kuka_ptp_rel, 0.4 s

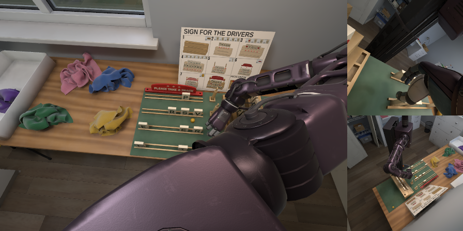R joints 32 94 -85 118 -52 48 47, 186 -283 99, 9 20 -98, -45 88 14, 25, tips 12 21 104, 19 58 105, 5 58 105, -8 34 55, -18 33 50. Torso joints 736. Base. Head -32 64. Camera 103 -37 656, 37 -23 -90, -53 -85 0

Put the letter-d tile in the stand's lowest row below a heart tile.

PTP_REL {A1 -0.75, A2 -11.45, A3 1.80, A4 16.59, A5 -39.84, A6 6.03, A7 29.70}
GRIP(25.2)
